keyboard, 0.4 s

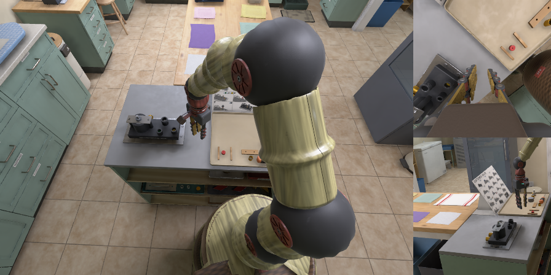R -29 746 474, 0 100 0, 67 0 -74, 29. Camera 861, 0 86 52, 100 0 0

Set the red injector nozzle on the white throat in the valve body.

> d72 f24 s30 e38
